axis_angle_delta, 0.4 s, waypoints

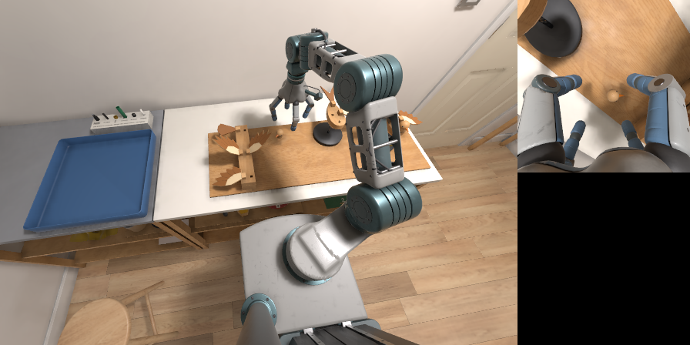R 583 -56 127, -7 0 -100, 2 100 -1, 105, tips 0 -62 158, 64 0 158, 0 62 158, -63 0 158. Base. Head -8 61. Camera 5 154 737, 48 -7 -87, -14 -99 0

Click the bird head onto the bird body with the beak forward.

position: -0.5 3.5 -4.4; rotation: 0.03 -0.99 -0.09 4.0; gripper: 7.0; thumb: 0.0 1.9 0.0; index: -1.8 0.0 0.0; middle: 0.0 -1.8 0.0; ring: 1.9 0.0 0.0
base: 0.0 0.0 0.0
head: -0.1 -0.1
